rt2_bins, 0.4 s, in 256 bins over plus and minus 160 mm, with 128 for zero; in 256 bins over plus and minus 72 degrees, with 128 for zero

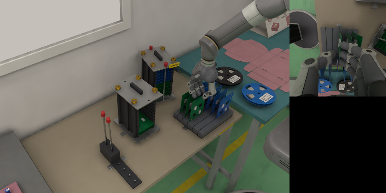R 538 48 958, 0 0 -100, 100 -1 0, 11, tips 0 -18 176, 30 16 178, 0 16 178, -30 16 178. Base. Camera -54 920 1826, 57 -49 -66, -64 -77 1

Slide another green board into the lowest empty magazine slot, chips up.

0 130 128 125 128 128 128 238 128 128 128 128 128 128 128 128 128 128 128 128 128 128 128
